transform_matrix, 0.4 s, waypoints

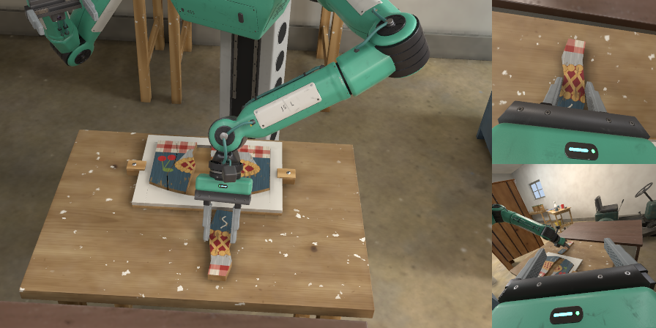R 496 -180 304, 58 81 -7, 81 -58 -5, 110. L 677 287 29, 51 18 -84, 32 -95 0, 44. Camera 1503 690 1016, -70 -30 -65, -42 90 4
right matrix: 0.079 0.813 0.577 0.496 0.032 -0.580 0.814 -0.180 0.996 -0.046 -0.072 0.304; gripper: 0.110
left matrix: 0.797 0.324 0.510 0.677 0.270 -0.946 0.179 0.287 0.540 -0.005 -0.841 0.029; gripper: 0.044

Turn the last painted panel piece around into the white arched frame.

right matrix: 0.078 0.813 0.577 0.496 0.032 -0.580 0.814 -0.179 0.996 -0.045 -0.071 0.304
left matrix: 0.752 0.446 0.485 0.671 0.376 -0.895 0.240 0.281 0.542 0.002 -0.841 0.055; gripper: 0.034
